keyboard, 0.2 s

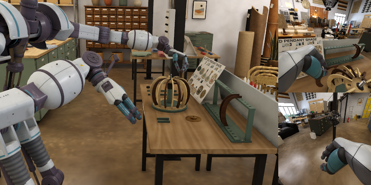R -12 373 951, 57 81 13, 23 0 -97, 15, tips 21 40 154, 33 75 155, 9 75 155. L 292 394 1874, 3 80 -60, -100 6 3, 0, tips 21 -47 153, 29 -68 154, 5 -67 153. Base. Camera 1437, 1 29 96, 100 -2 0

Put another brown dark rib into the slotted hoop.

R> x1 L> a25 f5 s8 k1 e8
